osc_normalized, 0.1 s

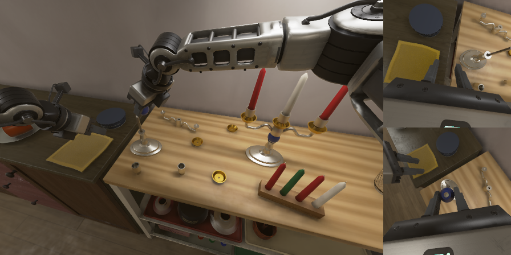R 517 106 204, 33 45 -83, 80 -60 0, 32. L 519 275 124, 53 -19 -83, -34 -94 0, 39. Base. Head -5 43. Camera 123 -7 479, 73 -6 -68, -8 -100 0

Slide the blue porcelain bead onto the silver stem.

[0.021, 0.031, -0.002, 0.000, 0.000, 0.000, 0.59, 0.000, 0.000, 0.000, 0.000, 0.000, 0.000, 0.29, 0.000, 0.000, 0.000, 0.000, 0.000]
